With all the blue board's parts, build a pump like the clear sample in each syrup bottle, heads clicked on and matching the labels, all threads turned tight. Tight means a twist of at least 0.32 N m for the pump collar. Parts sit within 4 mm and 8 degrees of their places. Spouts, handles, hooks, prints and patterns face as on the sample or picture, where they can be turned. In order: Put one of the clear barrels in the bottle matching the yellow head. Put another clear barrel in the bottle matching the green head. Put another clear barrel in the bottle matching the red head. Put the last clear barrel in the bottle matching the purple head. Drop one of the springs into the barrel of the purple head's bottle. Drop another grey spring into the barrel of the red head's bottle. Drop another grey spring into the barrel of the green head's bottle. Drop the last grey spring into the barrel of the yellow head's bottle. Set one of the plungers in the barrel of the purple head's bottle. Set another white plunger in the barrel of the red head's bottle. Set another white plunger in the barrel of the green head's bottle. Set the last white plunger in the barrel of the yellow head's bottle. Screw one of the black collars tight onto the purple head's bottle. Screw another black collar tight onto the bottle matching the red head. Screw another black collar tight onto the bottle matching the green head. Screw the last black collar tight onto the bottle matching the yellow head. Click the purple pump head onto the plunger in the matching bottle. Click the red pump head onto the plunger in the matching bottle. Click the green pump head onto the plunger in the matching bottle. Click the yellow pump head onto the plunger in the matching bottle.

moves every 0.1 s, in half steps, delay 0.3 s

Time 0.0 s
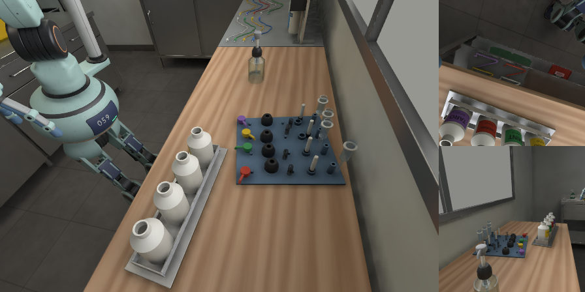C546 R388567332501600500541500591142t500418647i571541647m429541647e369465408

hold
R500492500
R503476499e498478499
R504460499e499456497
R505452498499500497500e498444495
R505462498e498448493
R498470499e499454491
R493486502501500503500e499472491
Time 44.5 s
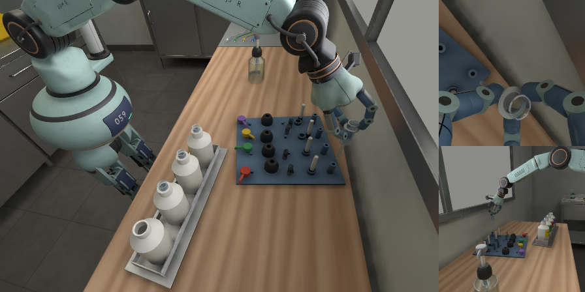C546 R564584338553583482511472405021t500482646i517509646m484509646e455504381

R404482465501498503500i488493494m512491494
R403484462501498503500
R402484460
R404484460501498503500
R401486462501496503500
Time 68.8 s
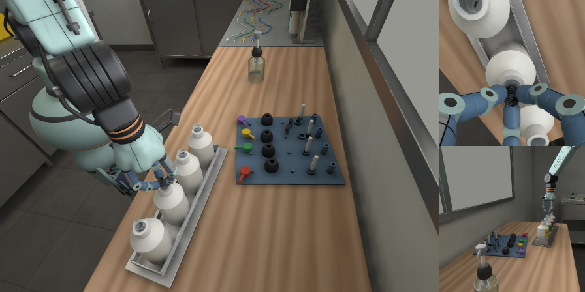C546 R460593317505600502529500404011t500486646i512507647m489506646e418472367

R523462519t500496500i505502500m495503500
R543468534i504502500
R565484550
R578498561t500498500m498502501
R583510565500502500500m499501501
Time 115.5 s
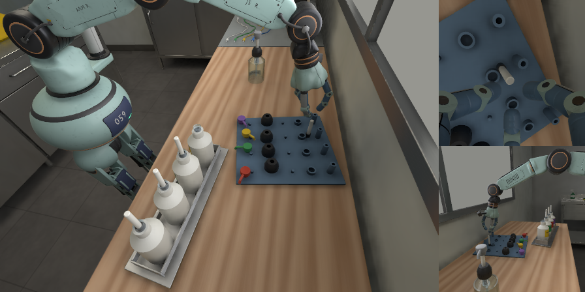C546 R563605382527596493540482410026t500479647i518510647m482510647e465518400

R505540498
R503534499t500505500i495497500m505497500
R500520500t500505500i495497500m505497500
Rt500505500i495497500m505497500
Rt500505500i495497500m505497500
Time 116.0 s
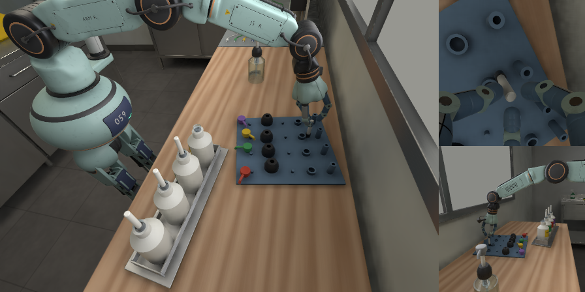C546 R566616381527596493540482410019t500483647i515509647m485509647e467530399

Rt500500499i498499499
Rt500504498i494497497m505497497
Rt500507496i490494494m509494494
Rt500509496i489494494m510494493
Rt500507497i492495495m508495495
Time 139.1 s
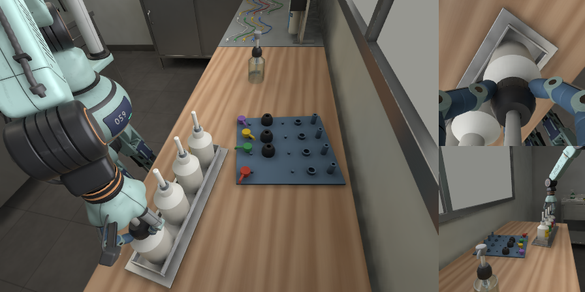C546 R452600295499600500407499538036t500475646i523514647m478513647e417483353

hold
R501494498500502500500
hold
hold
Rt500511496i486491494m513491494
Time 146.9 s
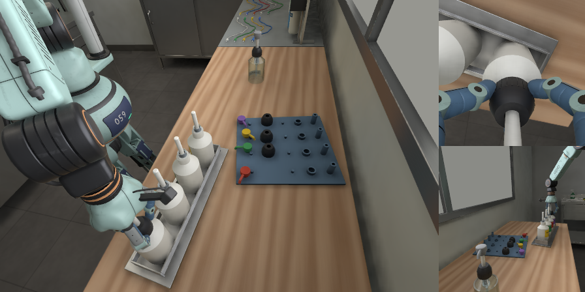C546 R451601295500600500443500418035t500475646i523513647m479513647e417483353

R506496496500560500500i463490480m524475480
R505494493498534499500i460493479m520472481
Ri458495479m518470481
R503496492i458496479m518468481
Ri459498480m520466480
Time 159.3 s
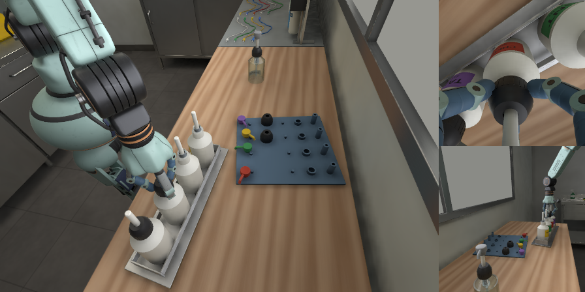C546 R460598318501600497600499501036t500473646i522512646m477512646e421474367

R502500501501606496500
R502500501501604496500
R502500501499604496500
R502500501499604496500i485488491m517491492
R502500501500606494500
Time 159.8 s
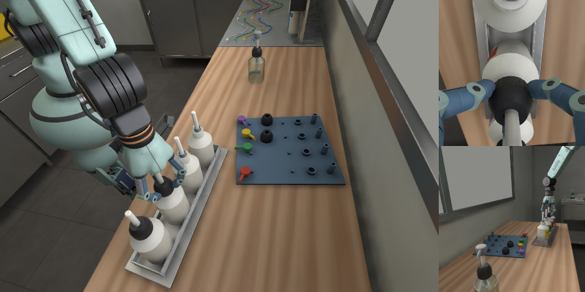C546 R460599317501600497547497412036t500473646i522513647m477512646e421474367

R502500501500608494500
R504500501499604496500
R504500501499606496500
R504498499499606496500
R504498499499606496500
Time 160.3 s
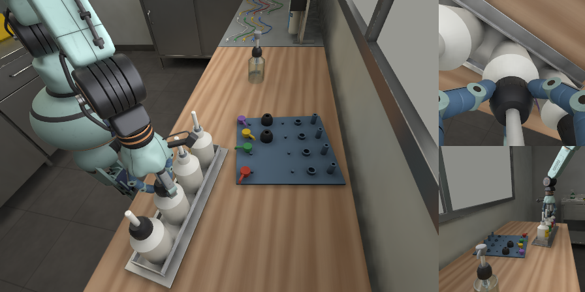C546 R460599318501600497452498412036t500474646i523513647m478513646e421474367

R503498499499606496500t500512495i482488491m515488493
R503498499499606496500
R503498499499602496500
R503498499499598496500
R503498499501576498500
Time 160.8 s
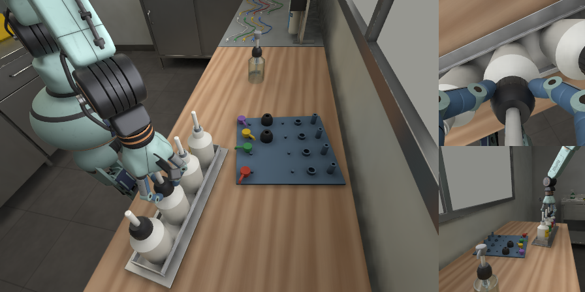C546 R460599318501600497401501483036t500474646i523513647m478514646e421474367

R503498499501552498500
R503498499498528499500
R503498499498510499500
hold
hold
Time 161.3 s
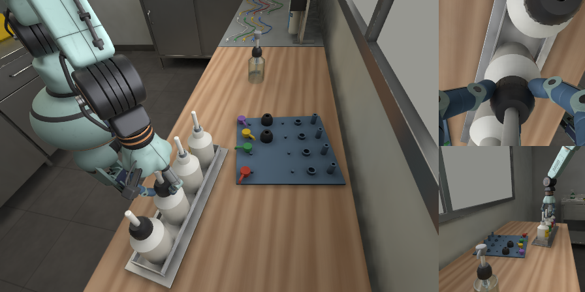C546 R460599318502600498418503557036t500474646i523513647m478514646e421474366

R503496499t500506498i490494496m507494497
Rt500501500i500500501m501500500
R503500499501500503500t500498500i502501500m498501500
R503506499505496504500t500496500i503502500m497502500
R501506498504476501500t500493500i506503499m494503500
R501502498502452501500i506503499m493503500
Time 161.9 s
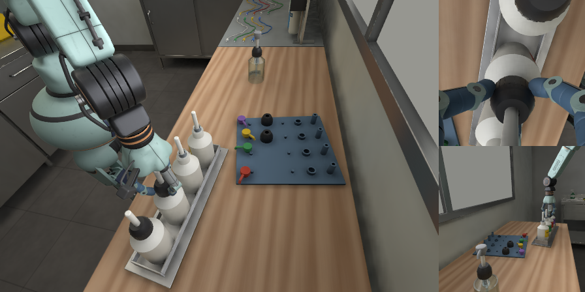C546 R460599318501600498421503561039t500473646i525514648m478514646e421474366

R500500500500426500500i504502499m495502500
R500500500500404500500
R500500500500396500500t500499500i499500500
R500500500500392500500i499500500
R500500500502390501500
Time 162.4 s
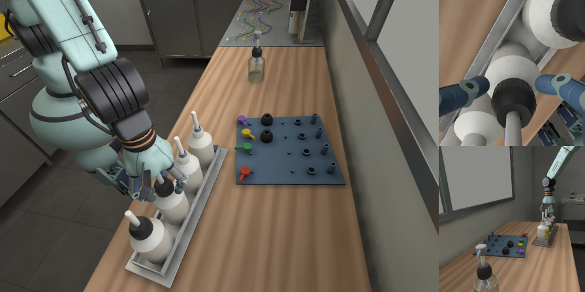C546 R460600317500600500402500521053t500466646i531517647m471518646e421475365

R500500500502392501500
R500500500500392500500
R500500500500390500500
R500500500500390500500
R500500500502390501500
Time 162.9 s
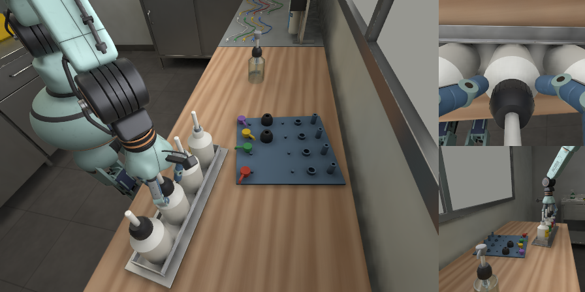C546 R460600317500600500431500428053t500465646i530517646m470518646e421475365

R500500500502392501500
R500500500500390500500
R498500499500390500500
R500500500502390501500
R500500500502390501500
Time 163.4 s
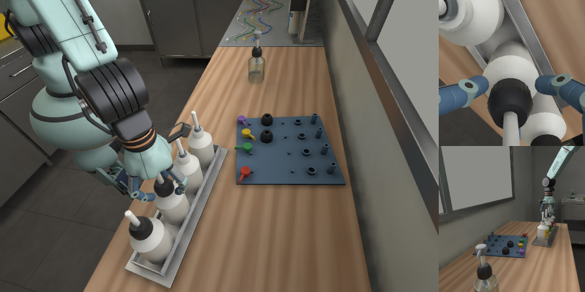C546 R460600317500600500537500407053t500465646i530517646m470518646e421475365

R500500500500390500500
R500500500500392500500
R500500500500390500500
R500500500500390500500
R500500500500390500500
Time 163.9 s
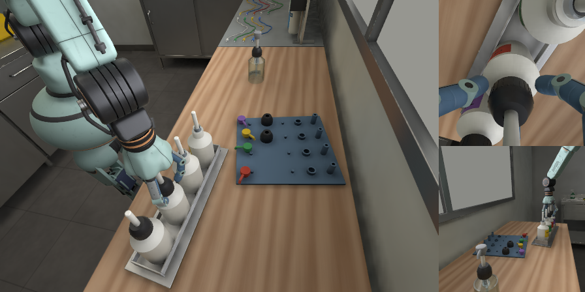C546 R460600317500600500596500473053t500465646i530517646m470518646e421475365

R500500500502392501500
R500500500502398501500t500504500i496498500m503498500
R500500500500418500500
R500500500500444500500t500504500i496498500
R500500500500470500500t500504500i496498500m503498500
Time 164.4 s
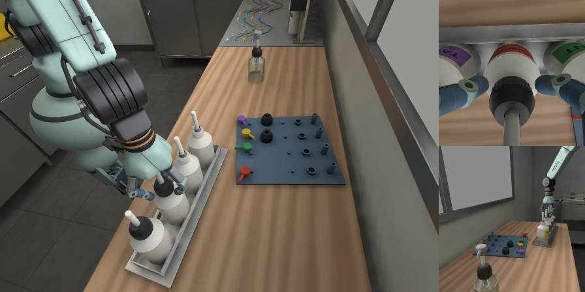C546 R460600317500600500573500569053t500465646i530517646m470518646e421475365

Rt500504500i496498500m503498500
R500500500500498500500t500504500i496498500
R500500500500504500500t500504500i501500500m503498500
R502500501500524500500t500499500i501500500m503498501
R502500501500546500500
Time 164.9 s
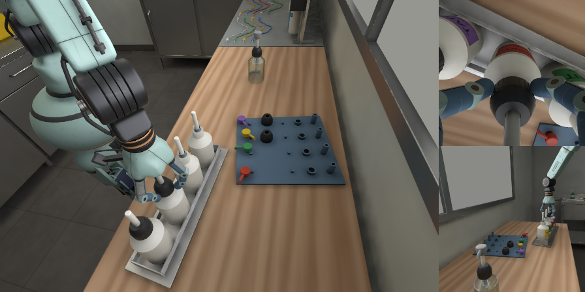C546 R460600317500600500544500590041t500472646i525515647m475515646e421475365

R500500500500574500500m503498501
R500500500498596499500m505497500
R500500500498604499500t500504499i495498498m504497498
R500500500500608500500t500510497i488494496m511493495
R497500501500612500500t500515495i482490493m516490491
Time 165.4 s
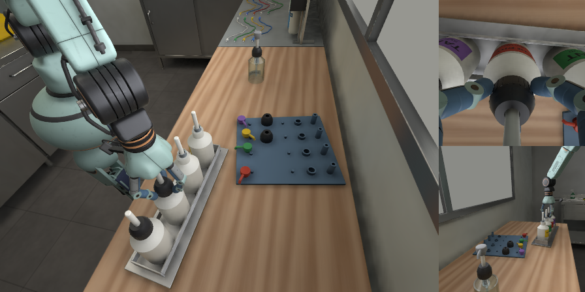C546 R460599317500600500583500556041t500471647i526515647m478514648e421475365

R499500502500610500500t500516494i483490492m518489490
R499500502500610500500t500515494
R499498502500610500500i485489493
R501498503500610500500
R501498503500610500500
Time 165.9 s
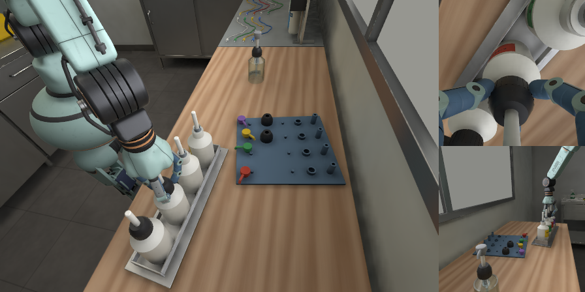C546 R460600317500600500591500458037t500473646i523514646m479513647e421475365

R501498503498612499500
R504498501498612499500
R504498501500610500500
R504498501500608500500
R504498501498610499500i486488493
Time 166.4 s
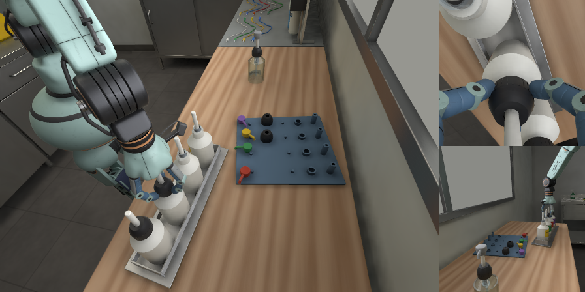C546 R460600317500600500519500402037t500473646i523514646m479513647e421475365

R504498499498608499500
R504498499498610499500
R504496499498610499500
R505496498498608499500
R505496498498610499500
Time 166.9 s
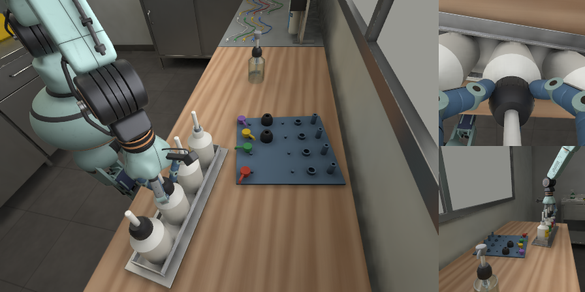C546 R460600318500600500426500433037t500473646i523514646m479513647e421476365

R505496498498608499500
R505496498498602499500
R503496497498582499500i485487492m517487491
R503496497498558499500
R503496497500532500500
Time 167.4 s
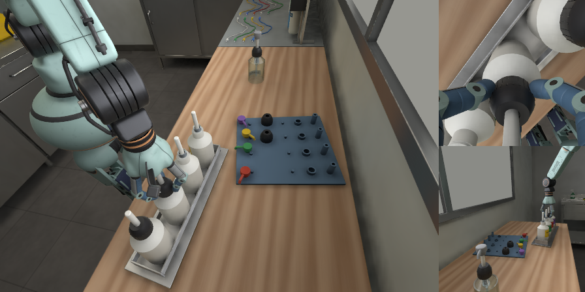C546 R460600318500600500404500528037t500473646i523515646m479514647e421476365

hold
hold
R501494496t500510496i488490494m513490493
Rt500504499i496496498m504497498
R501498496t500499500i501501500m499501500
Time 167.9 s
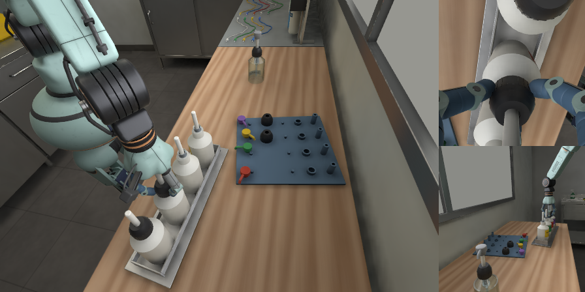C546 R460600318499600500421499561037t500473646i524514646m479514647e422476365

R501500496498494499500t500497500i503501500m497501500
R501500496498476499500t500495500i504502500m496502500
R501500498500454500500t500493500i506502500m492503500
R501502498500426500500t500496500i504502500m492503499
R500502500500404500500t500498500i502501500m495502499
R500500500502392501500m498500500
R500498500502390501500m500499500
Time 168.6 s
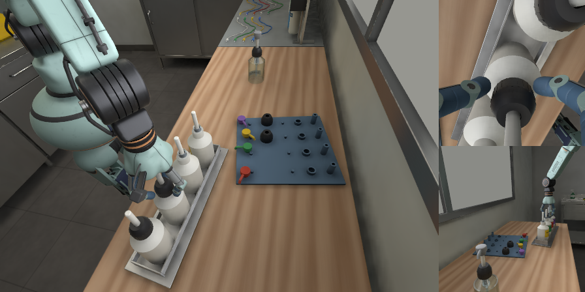C546 R460600317500600499405500531052t500466646i529517647m471517647e422476365

R500500500500390500500
R500500500501390498500
R500500500502390501500
R500500500502392501500
R500500500500390500500
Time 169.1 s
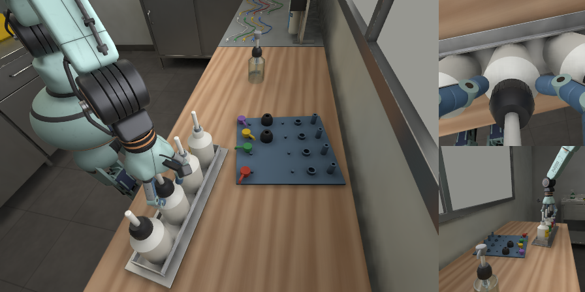C546 R460600317500600499418500443053t500466646i530518647m469517646e422476365

R500500500500390500500
R500500500502392501500
R500500500502390501500
R500500500500390500500
R500500500500390500500
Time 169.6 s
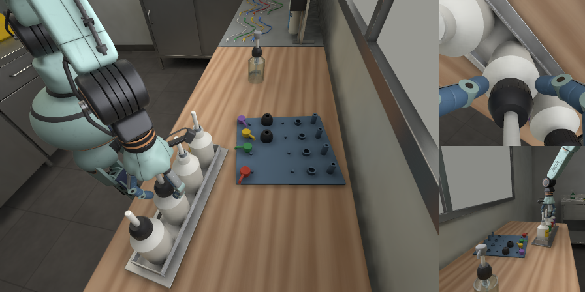C546 R460600317500600500506500400053t500466646i530518647m469517646e422476365

R500500500500392500500
R500500500502390501500
R500500500502388501500
R500500500500392500500
R500500500500392500500
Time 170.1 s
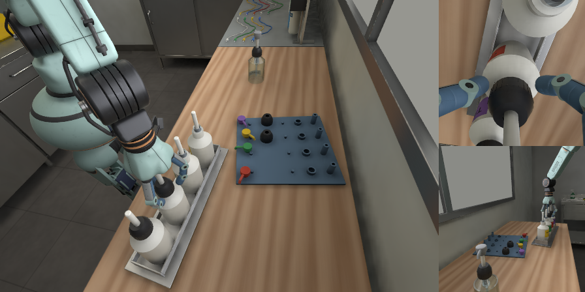C546 R460600317500600500593500464053t500466646i530518647m469517646e422476365

R502500501500390500500
R502500501500392500500
R500500500500398500500t500504500i496497500m504498500
R500500500500416500500
R500500500500440500500t500504500i496497500m504498500
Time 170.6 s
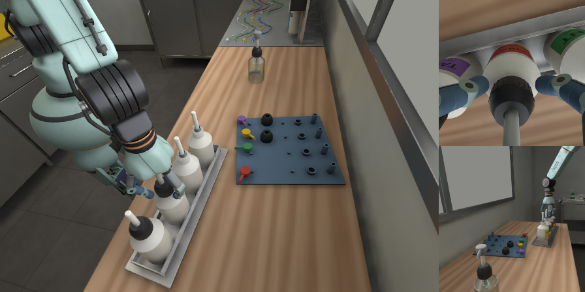C546 R460600317500600500585500552053t500466646i530518647m469517646e422476365

R500500500500470500500t500504500i496497500m504498500
R500500500500492500500t500504500i496498500m504498500
Rt500504500i496498500m504498500
R500500500500504500500t500499500i500500499m504498500
R500500500500520500500t500499500m504498500
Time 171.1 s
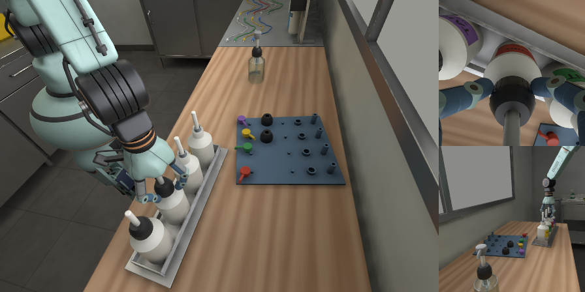C546 R460600317500600500544500590042t500471646i525514647m474515646e422476365

R500500500500540500500t500501500i499499499m499500500
R500500500500568500500t500511497i486492495m511493495
R500500500500588500500t500521492i474486488m522486487
R500500500500598500500t500527487i467482481m531482480
R500498500500600500500i469483481
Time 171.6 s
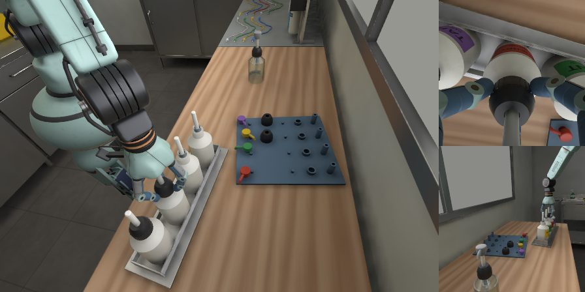C546 R460600317500600500562500578040t500472647i525514646m478514647e421476365

R500498500500602500500m530483481
R500498500500604500500
R502498501500602500500
R502498501498604499500
R502498501498602499500
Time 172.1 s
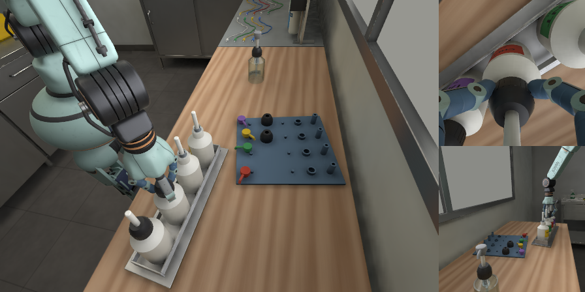C546 R460600317500600500600500497035t500474646i522513646m479513646e422476365

R502498501500602500500
R502498501500604500500
R502496501498604499500
R502496501498604499500
R502496501498604499500
